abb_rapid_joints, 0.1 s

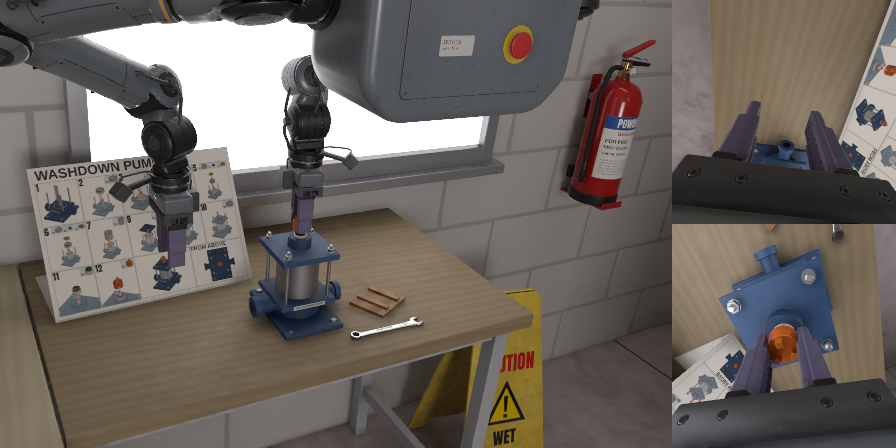R joints 74 8 -111 95 -68 -18 97, 352 -3 987, 0 0 -100, -98 18 0, 30. L joints 67 57 -107 118 -62 -27 56, 312 269 988, 0 0 -100, 100 0 0, 50. Torso joints 643. Base. Camera -747 577 1570, 78 -47 -42, -48 -87 9
T_ROB_R: MoveAbsJ [73.8,8.4,-110.9,95.3,-68.2,-18.2,96.8], vmax, fine, tool0;
T_ROB_R: g_MoveTo 30.0;
T_ROB_L: MoveAbsJ [67.4,57.3,-107.0,118.3,-62.4,-27.2,55.9], vmax, fine, tool0;
T_ROB_L: g_MoveTo 49.9;
Set_torso [642.8];
Set_base [0.0,0.0,0.0];

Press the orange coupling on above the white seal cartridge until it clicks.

T_ROB_R: MoveAbsJ [73.7,8.3,-110.9,95.2,-68.1,-18.3,96.8], vmax, fine, tool0;
T_ROB_R: g_MoveTo 46.0;
T_ROB_L: MoveAbsJ [67.3,57.3,-107.0,118.1,-62.2,-27.3,55.8], vmax, fine, tool0;
Set_base [-0.1,-0.1,0.0];
